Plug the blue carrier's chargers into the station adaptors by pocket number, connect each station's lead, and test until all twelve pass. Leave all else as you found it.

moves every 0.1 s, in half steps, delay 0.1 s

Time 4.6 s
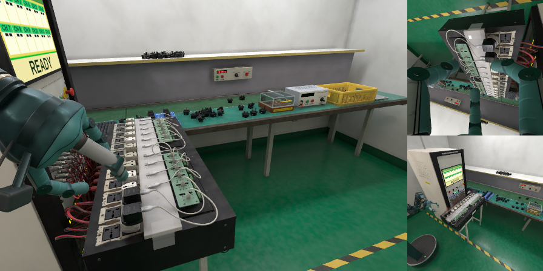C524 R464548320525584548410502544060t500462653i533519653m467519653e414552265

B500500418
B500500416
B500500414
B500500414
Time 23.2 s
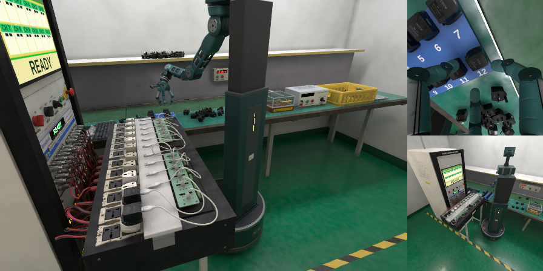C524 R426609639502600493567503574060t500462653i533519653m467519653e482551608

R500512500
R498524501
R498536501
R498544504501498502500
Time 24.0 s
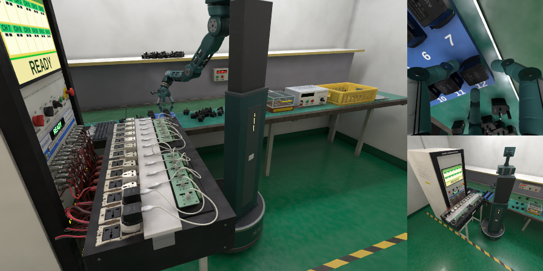C524 R426621639502600493567504575060t500462653i533519653m467519653e481549609

hold
R500502500
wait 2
Rt500506500i495497500m505497500
hold
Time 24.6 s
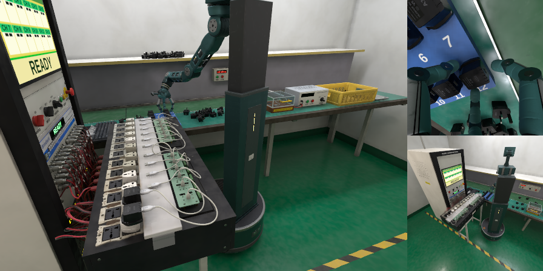C524 R426622639502600494567504575060t500462653i533519653m467519653e481549610

hold
Rt500506500i495497500m505497500
Rt500505500i495497500m505497500
Rt500505500i495497500m505497500
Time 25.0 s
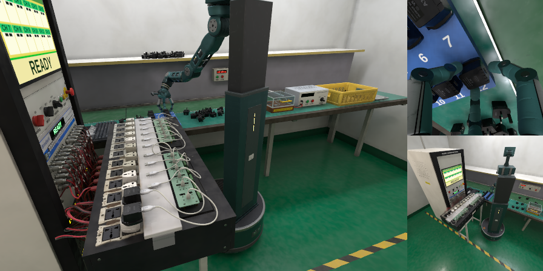C524 R426622639502600494567504575046t500469653i527516653m473516653e481549610

Rt500501500i495497500m501500500
Ri495497500
Rt500502499i499499499m502499499
Rt500514495i487492493m517490493
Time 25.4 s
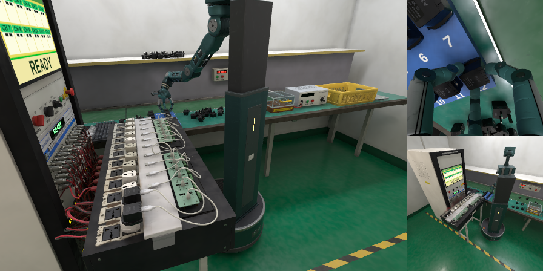C524 R426622639502600494567504574041t500470653i523513653m473515653e481549610

Rt500522491i477487487m527484486
Rt500523490i475485486m528483485
hold
Ri477487487m527484485
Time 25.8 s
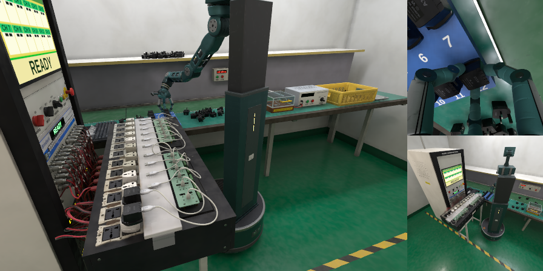C524 R426622639502600494567504574036t500473652i520512651m476514652e481549610

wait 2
R500496500
R500490500
R500480500
R502472499
R499458498501500502500i478487488m527483485
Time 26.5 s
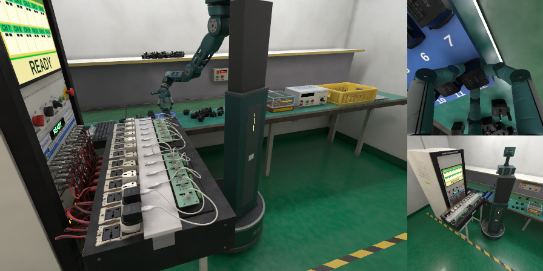C524 R426620639502600494567504575036t500473652i520512651m476514652e481550609

R498448497505498504500m527483485
R496442490516488511500m527483485
R494438483531478518500t500525488i474486485m530481481
R486438471546462528500t500527486i471484482m533479478
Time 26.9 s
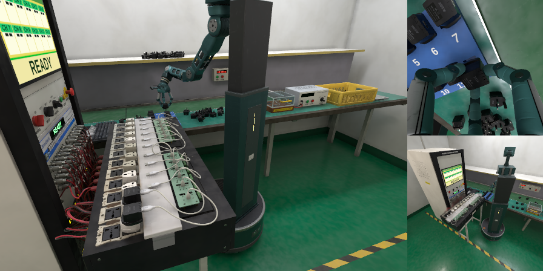C524 R425608638496600502562501578036t500473652i520512651m476514652e486556602

R480440458558450534500t500530484i469482479m536477475
R474442448564438533500m536477475
R470442441565432527500m536477475
R464444433564426523500m536477475
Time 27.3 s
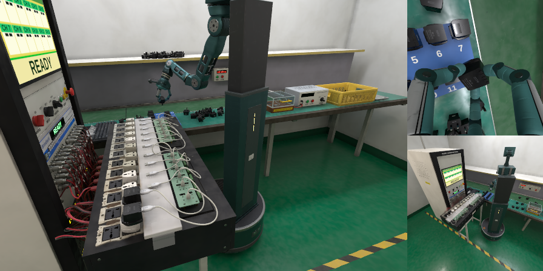C524 R420595630466587535531475592035t500474652i520511651m476514652e494566587

R463446424561424518500m536477475
R462450415561420513500m535477475
R462456408560418512500m535477475
R465464401558418508500m535477475
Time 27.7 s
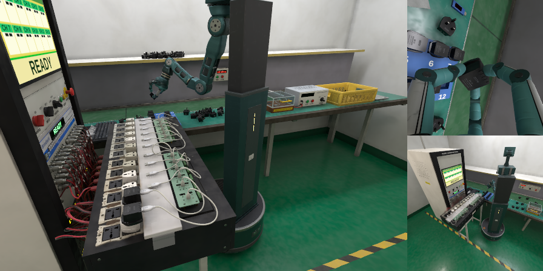C524 R411583613433562540486436576035t500474652i520511651m476514652e499569577

R467470396555418505500m535477475
R471474391556416502500m535477475
R476478387556416502500m535477475
R481480384556416502500m535476475
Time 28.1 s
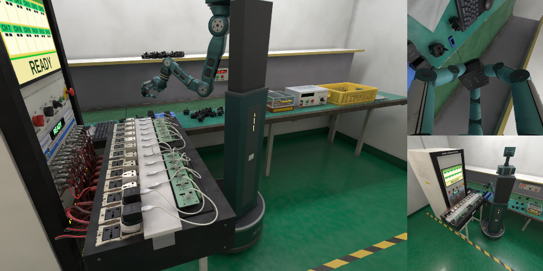C524 R404576590413547515457413525035t500474652i520511651m476514652e500570571

R485480384556416502500m535476475
R491482385558416501500i469483480m535476475
R497486388557416499500i469483480m535476475
R503492389558416498500i469483480m535476475
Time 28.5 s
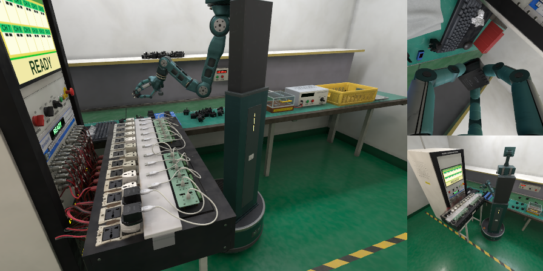C524 R401573565414548480462416461035t500474652i520511651m476514652e497569567

R507498396559418496500t499527486i472485482m533477477
R510504401560420493500t499528485i471484481m534477476
R514508406560420490500t499527486i472485482m533477477
R516510414562420486500t499523490i477488488m527480483
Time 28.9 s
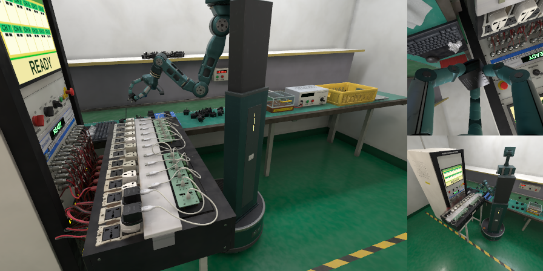C524 R403573542436565459497445417035t500474652i520511651m476514652e490566560

R516510421563422484500t499526488i474486485m531478480
R516510428564426481500t499528486i471484482m534476476
R516508435564428478500t499530484i469483480m535475474
R515504445560436476500t499530484i469483480m535475474
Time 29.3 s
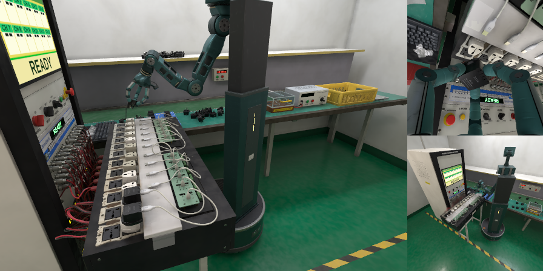C524 R407576526468589468543484411035t500473652i520511651m476514652e481560548

R513500456555444474500t499530484i470483480m535475474
R509500470541460479500t499530484i470484480m535475474
R507498481525476487500t499530484i470484480m535475474
R505498492511488495500t499530484i470484480m535475473
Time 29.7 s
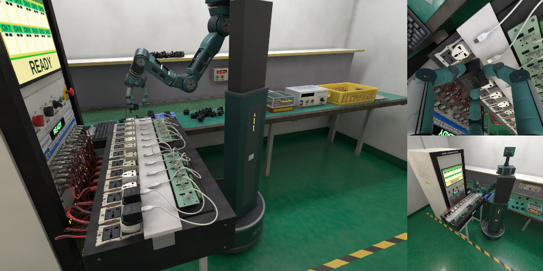C524 R410577518492600495572503430035t500474652i520511651m476514652e476554538

Rt499530484m535475473
R501500502500500500500t499530484i470484481m535475474
R498500501t499530484i470484481m535475474
Rt499530484i470484481m535475474
